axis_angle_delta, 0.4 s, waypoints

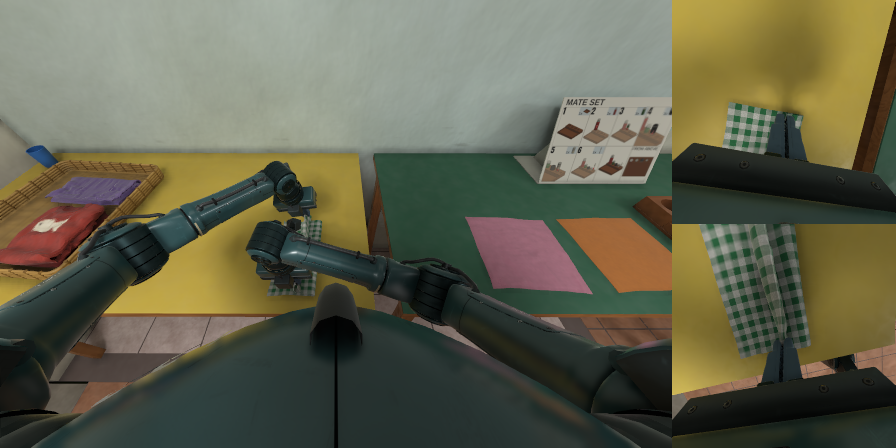R 368 101 59, 16 -8 -98, 0 -100 8, 2. L 596 97 61, 34 -16 -93, -1 -99 17, 2. Base. Head 0 50. Camera 106 0 587, 64 0 -77, 0 -100 0

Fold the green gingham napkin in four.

right position: 0.0 2.2 -3.3; rotation: -0.99 0.15 -0.04 1.1; gripper: 0.0
left position: 0.1 2.3 -3.4; rotation: -1.00 0.02 0.10 2.7; gripper: 0.0
base: 0.0 0.0 0.0
head: 0.0 -0.1
